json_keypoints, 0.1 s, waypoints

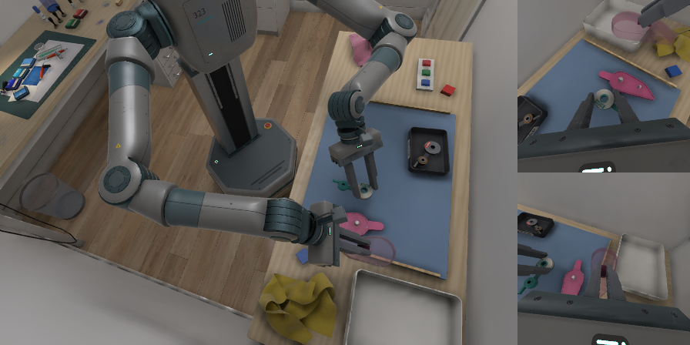R 838 -100 158, 48 52 -71, 73 -68 0, 13. L 723 40 90, 58 -12 -81, -20 -98 0, 46. Base. Camera 852 -301 854, -43 16 -89, 59 80 -14
{"right": {"points": [780.3, -162.3, 243.0, 826.5, -89.1, 158.3, 850.4, -111.5, 158.4]}, "left": {"points": [653.8, 54.9, 186.5, 716.6, 7.8, 90.0, 730.0, 72.2, 89.7]}, "base": [0.0, 0.0, 0.000]}

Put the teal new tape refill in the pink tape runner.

{"right": {"points": [781.3, -162.8, 243.4, 831.1, -93.5, 158.4, 845.8, -107.1, 158.3]}, "left": {"points": [701.1, -27.5, 161.5, 773.9, -54.6, 65.9, 773.1, 1.2, 65.7]}, "base": [0.0, 0.2, 0.000]}
